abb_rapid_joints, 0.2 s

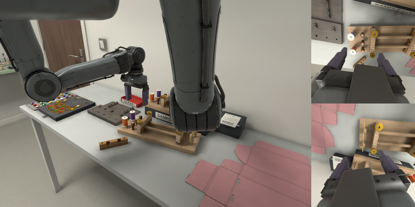R joints 18 0 -30 85 26 -98 158, 511 -97 178, 9 -6 -99, -43 90 -9, 94. L joints 2 1 -13 101 5 -103 8, 432 167 166, 0 0 -100, 0 -100 0, 94. Torso joints 620. Base. Camera -136 -358 503, 73 53 -42, 59 -81 1
T_ROB_R: MoveAbsJ [17.9,0.2,-30.2,84.7,25.6,-98.3,158.0], vmax, fine, tool0;
T_ROB_R: g_MoveTo 94.0;
T_ROB_L: MoveAbsJ [1.9,0.7,-13.2,101.1,4.9,-102.9,8.4], vmax, fine, tool0;
T_ROB_L: g_MoveTo 94.0;
Set_torso [619.7];
Set_base [0.0,0.0,0.0];

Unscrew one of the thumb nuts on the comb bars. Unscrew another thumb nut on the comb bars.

T_ROB_R: MoveAbsJ [16.4,-1.7,-27.9,84.3,29.5,-100.5,161.4], vmax, fine, tool0;
